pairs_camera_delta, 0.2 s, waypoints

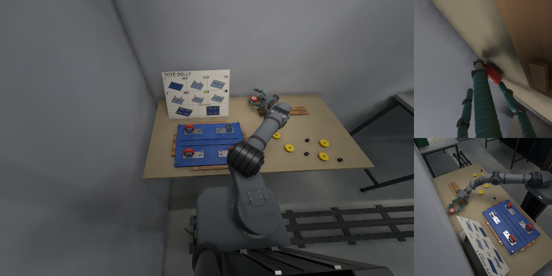R 363 -319 1053, -30 -54 79, 10 80 59, 83. Base. Camera 735, 0 -56 -83

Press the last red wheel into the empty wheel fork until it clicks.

position x=+0 y=-1 z=+3 rotation rx=+0.0 ry=+0.1 rz=+0.2 | base forward=+0 left=+0 turn_left=+0.0
